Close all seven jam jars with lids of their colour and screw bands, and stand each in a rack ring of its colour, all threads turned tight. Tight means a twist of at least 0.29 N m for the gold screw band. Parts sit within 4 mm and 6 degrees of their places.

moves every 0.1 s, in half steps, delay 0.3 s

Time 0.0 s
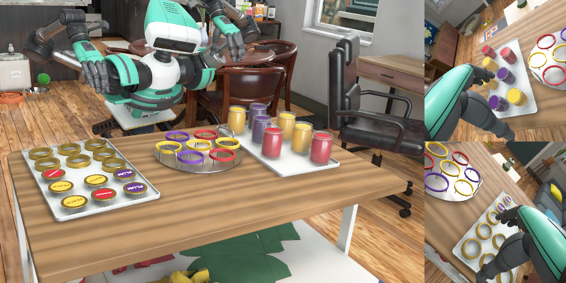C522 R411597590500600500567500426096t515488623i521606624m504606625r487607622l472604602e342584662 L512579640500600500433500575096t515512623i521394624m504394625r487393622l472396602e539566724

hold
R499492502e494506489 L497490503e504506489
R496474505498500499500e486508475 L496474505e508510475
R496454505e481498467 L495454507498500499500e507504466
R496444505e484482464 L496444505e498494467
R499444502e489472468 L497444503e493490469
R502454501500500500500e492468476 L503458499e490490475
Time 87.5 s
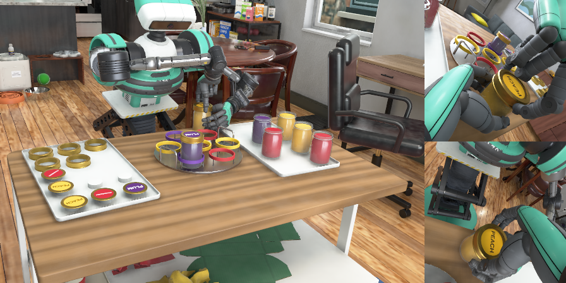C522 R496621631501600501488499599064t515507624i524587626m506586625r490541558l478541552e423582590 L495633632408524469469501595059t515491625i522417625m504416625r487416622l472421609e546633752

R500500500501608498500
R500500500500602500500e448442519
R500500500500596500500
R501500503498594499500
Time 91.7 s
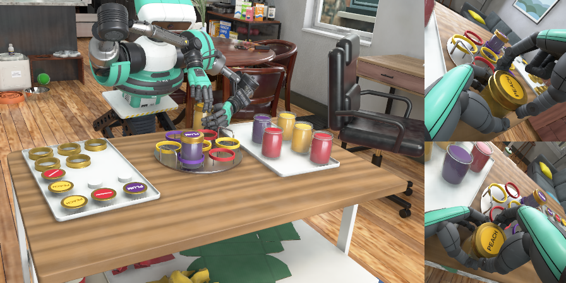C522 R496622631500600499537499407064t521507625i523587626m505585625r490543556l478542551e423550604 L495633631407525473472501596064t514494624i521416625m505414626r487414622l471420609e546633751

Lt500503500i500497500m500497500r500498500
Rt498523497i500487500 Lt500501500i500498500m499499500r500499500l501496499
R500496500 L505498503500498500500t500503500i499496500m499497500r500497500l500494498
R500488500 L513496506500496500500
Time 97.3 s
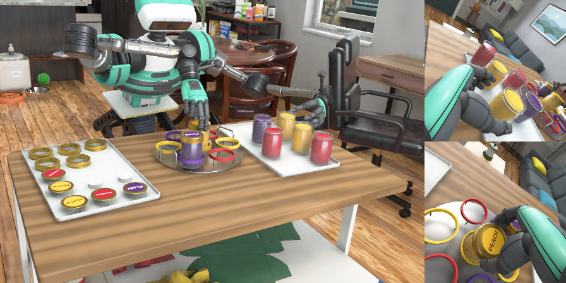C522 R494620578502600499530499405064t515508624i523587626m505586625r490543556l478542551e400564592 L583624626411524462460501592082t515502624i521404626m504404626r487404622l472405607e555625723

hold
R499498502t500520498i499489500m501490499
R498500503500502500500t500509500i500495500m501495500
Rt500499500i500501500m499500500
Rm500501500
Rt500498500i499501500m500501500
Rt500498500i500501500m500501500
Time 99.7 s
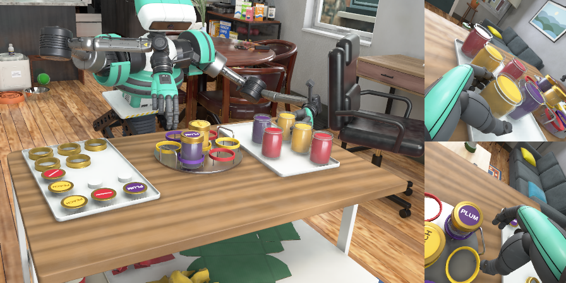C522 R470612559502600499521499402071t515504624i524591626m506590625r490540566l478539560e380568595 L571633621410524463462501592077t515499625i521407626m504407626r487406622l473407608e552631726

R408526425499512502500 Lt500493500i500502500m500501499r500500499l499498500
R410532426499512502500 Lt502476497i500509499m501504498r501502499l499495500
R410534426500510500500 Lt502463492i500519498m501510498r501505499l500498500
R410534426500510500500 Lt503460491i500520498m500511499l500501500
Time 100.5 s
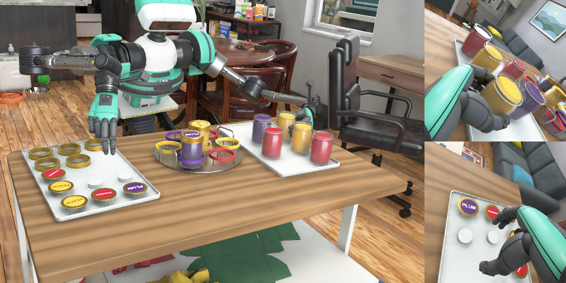C522 R432622528502600500507500400072t515503624i524591626m506591625r490540566l478539560e361583601 L571633621410524463462501592060t516490625i521415625m504415625r487415621l473417609e552631726

R419530434497510501500
R433524445499508502500
R455516462499506502500
R476508478
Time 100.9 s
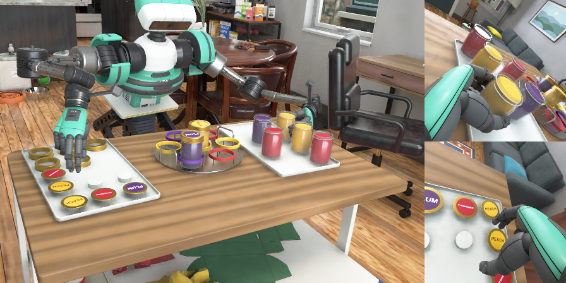C522 R414628513502600500500500400072t515503624i524591626m506591625r490540566l478539560e358585602 L571633621410524463462501592060t516490625i521415625m504415625r487415622l473420609e552631726

R489502491
hold
Lt502459489l500499500
hold
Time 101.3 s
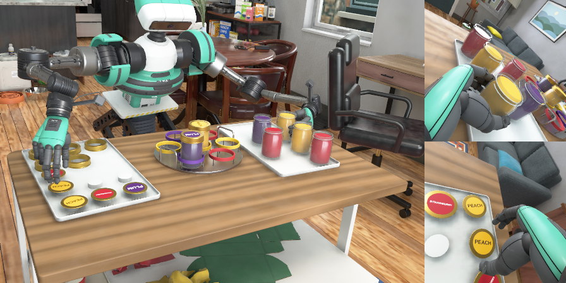C522 R406631506501600499496500400072t515503624i524591626m506591625r490540566l478539560e359586601 L571633621410524463462501592060t516490625i521415625m504415625r487415622l473420609e552631726

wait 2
R501506498
R504514498
R505524496
R505530496
R504532498
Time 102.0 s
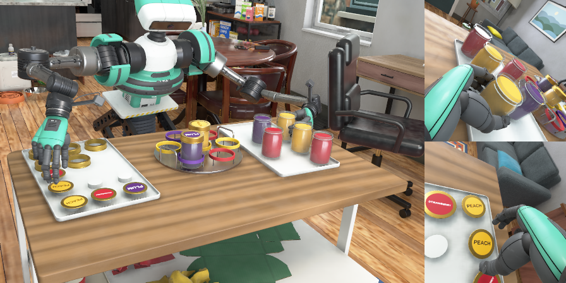C522 R406632505501600499496499400072t515503624i524591626m506591625r490540566l478539560e359586601 L571633621410524463462501592059t516490625i521415625m504415625r487415622l473419609e552631726

R502530501
R500520500
R500512500
R500504500
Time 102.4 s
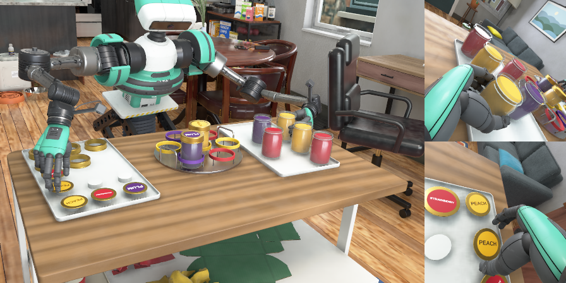C522 R407637505501600499496499400072t515503624i524591626m506591625r490540566l478539560e360587601 L571633621410524463462501592059t516490625i521415625m504415625r487415622l473419609e552631726

hold
hold
Rt500503500i500499500m500497500
Rt500506500i500493500m500495500
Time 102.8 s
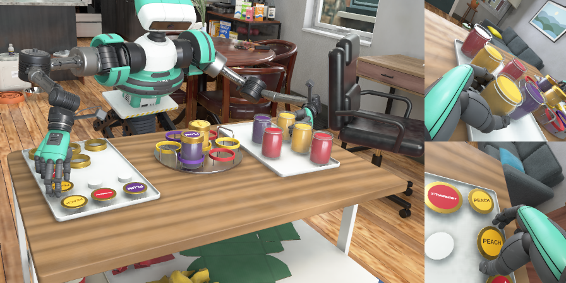C522 R407641504501600499496499400072t515503624i524591626m506591625r490540566l478539560e360587600 L571633621410524463462501592059t516490625i521415625m504415625r487415622l473419609e552631726

Ri500491500m500495500
Rt500505500i500497500m500495500 Lt501459489l500501500
Rt500504500i500497500m500496500
Rt500502500i500501500m500499500r500500499l500500499
Rr500500498
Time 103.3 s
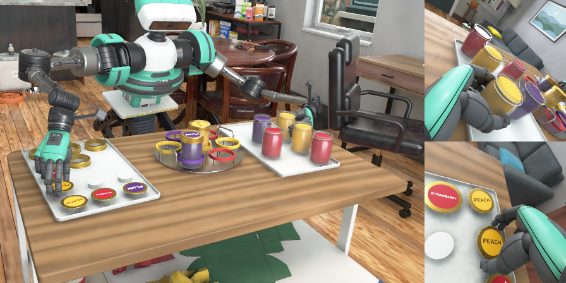C522 R407641505501600499496499400063t515508624i524585626m506586625r490540566l478539560e360587600 L571633621410524463462501592059t516490625i521415625m504415625r487415622l473419609e552631726

Rl501500498
Rt500502500i500499500m500499500
Rr500500499
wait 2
R500494500 L502492501
R502490504 L502484501
R509482513501498498500 L500462500
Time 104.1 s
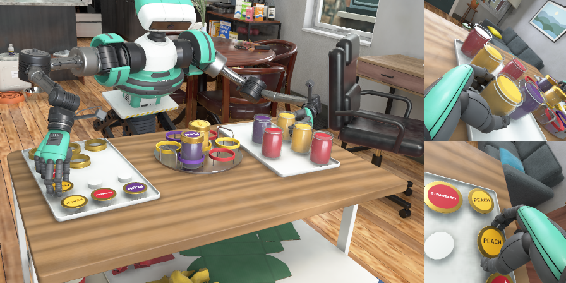C522 R407641505501600499496499400060t515509624i524585626m506585625r490540564l479539558e360587601 L571633621410524463462501592059t515490625i521415625m504415625r487415622l474420609e552631726

R518478528501494498500 L500440500
R534476550498488499500 L499416502
R548478571500484500500 L499406502500502500500
R559480585500482500500 L489402502
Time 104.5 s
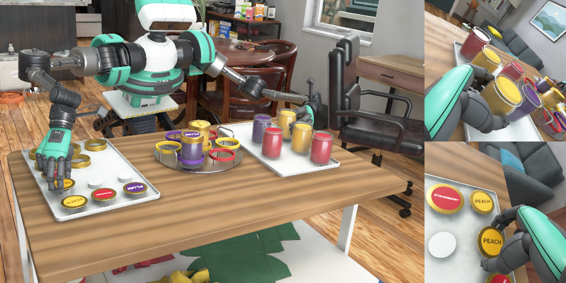C522 R408638506501600500497500400060t515509624i524585626m506585625r490540564l479539558e360587601 L571628621410524463462500592059t514490624i521415625m504415625r487415622l473420609e552630726

R563480590500480500500 L473414504500502500500
R566482594500478500500 L447438509499502502500e508488529
R567482595503478499500 L424460511497504501500
R567482595503480499500 L406482514
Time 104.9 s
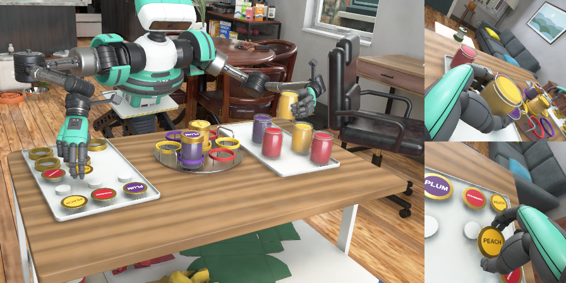C522 R418634520501600499508499400060t515509624i524585626m506585625r490540564l479539558e355589605 L570611621410524464463500593059t514490624i521415625m504415625r487415622l473420609e555625725

R567482595503480499500 L398492515
R567482595500478500500 L392498517500502500500
R567482595500478500500 L389496517500504500500
R566482594502478501500 L392502517e494496543
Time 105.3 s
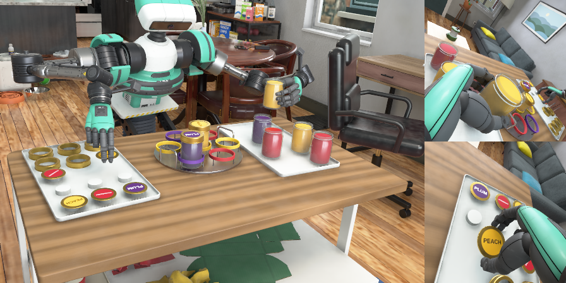C522 R432630539501600499522498403060t515509624i524585626m506585625r490540564l479539558e352591607 L554604623409524465464501593059t514490624i521415625m504415625r487415622l473420609e555624733

R566482594503478499500 L395512516500504500500
R569482593501478498500e525474480 L400528515
R569482593501480498500e530466479 L403542514e490502520
R567482595500480500500 L409554513500502500500
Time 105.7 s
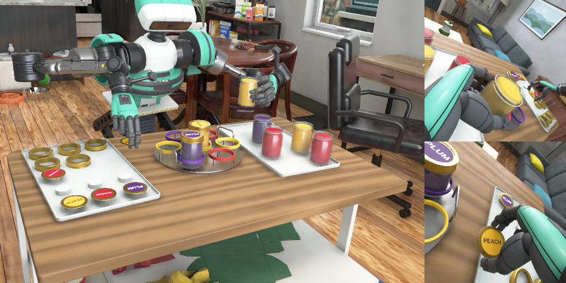C522 R445627558501600499537499407060t515509624i524585626m506585625r490540564l479539558e353590606 L532605627409524467466501594059t514490624i521415625m504415625r487415622l473420609e554625743

R566484594502480501500 L413566513500504500500
R567480592502478501500 L416564513
R566480594503478499500e557450477 L419566512t504459489r501507499l499500500
R565482596501478498500 L434560510500502500500
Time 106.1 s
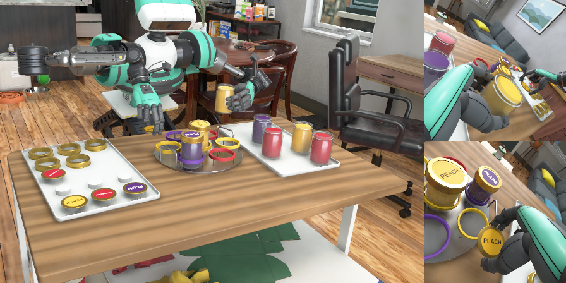C522 R459624577501600498550498413060t515509624i524585626m506585625r490540564l479539558e359584602 L512614630408523468468501595059t514490624i521415625m504415625r487415622l473420609e552626749

R566482594501480498500 L454554509
R569482593500480500500 L475546506
R569482593500478500500e585448490 L492536502
R567482595501478498500e587448498 L499522502
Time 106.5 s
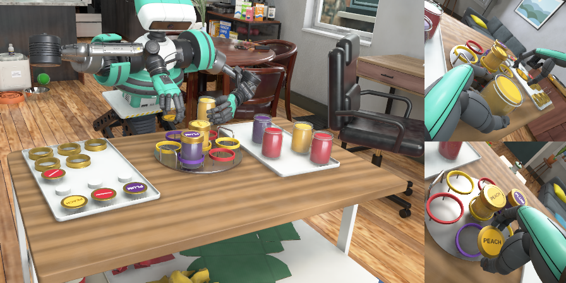C522 R472620596501600499562498422060t515509624i524585626m506585625r490540564l479539558e371574597 L497627632407523470469501595059t515490624i521415625m504415625r487415622l473419609e548630752

R566480594501480498500t499502500e589450505 L499510502
R563480587501480498500
R555484578500482500500
R542490557500486500500t500502500m500498500
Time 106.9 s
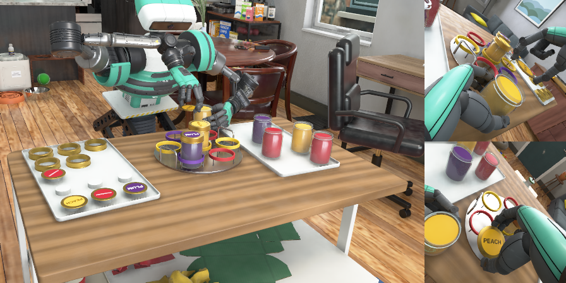C522 R486617615501600499573499432060t515509624i524585626m506585625r490540564l479539558e388564594 L495633632407523470469501595059t515490624i521415625m504415625r487415622l473419609e546633753

R526494538501492498500 L502500501500500500500
R513496517501496498500t501502500
L500500500
hold
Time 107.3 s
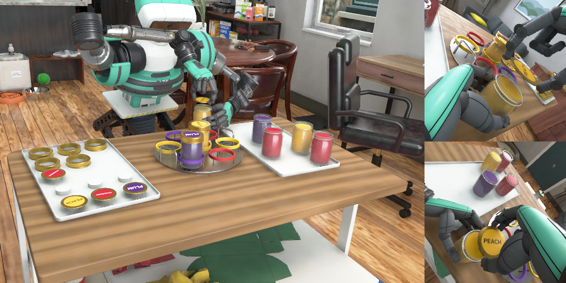C522 R496614629501600499580499440060t515509624i524585626m506585625r490540564l479539558e405557596 L495633632408523470469501595059t516490624i521415625m504415625r487415622l473419609e546633753

hold
hold
hold
hold
hold
